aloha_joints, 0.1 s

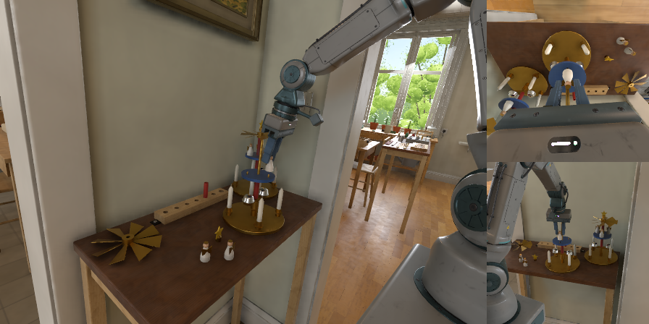R joints 44 17 48 116 -15 40 -4, 524 -7 203, 21 6 -97, -26 96 0, 24. Torso joints 536. Base. Camera 103 500 369, 69 -67 -27, -67 -73 9
[0.767, 0.305, 0.836, 2.023, -0.264, 0.706, -0.062, 0.21, 0.536, 0.000, 0.000, 0.000]

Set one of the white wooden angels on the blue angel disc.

[0.759, 0.312, 0.829, 2.031, -0.273, 0.692, -0.054, 0.00, 0.536, 0.000, 0.000, 0.000]
